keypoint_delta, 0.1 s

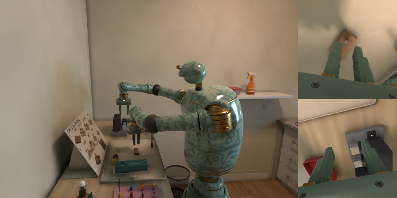R -190 398 1389, 0 100 0, -100 0 -9, 46. L -84 539 1168, 0 100 0, 89 0 45, 20. Base. Camera 605, 0 20 98, 100 0 0

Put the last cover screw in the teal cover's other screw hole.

R500500500500500501500500500 L500503500500501499499501502
